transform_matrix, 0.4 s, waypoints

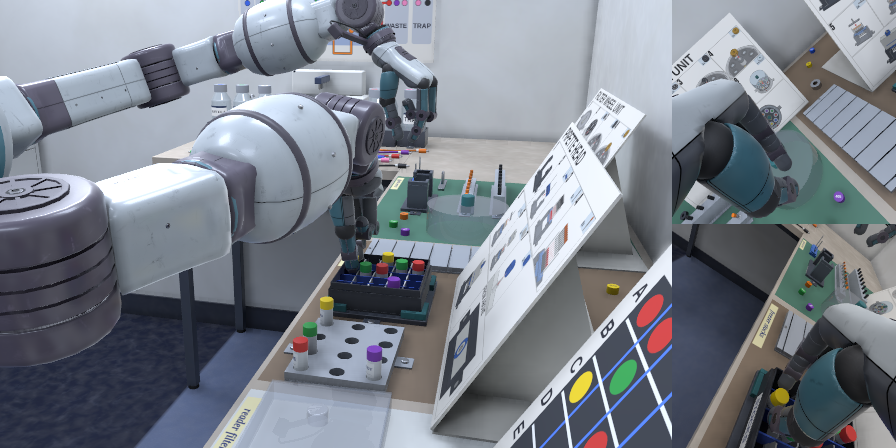R 697 362 59, 2 5 -100, 3 100 5, 9, tips 21 37 153, 23 79 155, 9 53 90. L 723 674 201, -1 0 -100, -97 25 1, 1, tips 21 -42 153, 24 -73 155, 9 -55 93. Camera 906 -564 407, -24 92 -30, 97 25 0
right matrix: -0.999 0.031 0.022 0.697 0.032 0.998 0.051 0.362 -0.021 0.052 -0.998 0.059; gripper: 0.009; thumb: 0.021 0.037 0.153; index: 0.023 0.079 0.155; middle: 0.009 0.053 0.090
left matrix: -0.255 -0.967 -0.008 0.723 -0.967 0.255 -0.003 0.674 0.005 0.007 -1.000 0.201; gripper: 0.001; thumb: 0.021 -0.042 0.153; index: 0.024 -0.073 0.155; middle: 0.009 -0.055 0.093

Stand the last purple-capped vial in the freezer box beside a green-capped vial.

right matrix: -0.999 0.031 0.020 0.697 0.032 0.998 0.052 0.361 -0.019 0.052 -0.998 0.069; middle: 0.009 0.054 0.093
left gripper: 0.002; middle: 0.009 -0.054 0.092
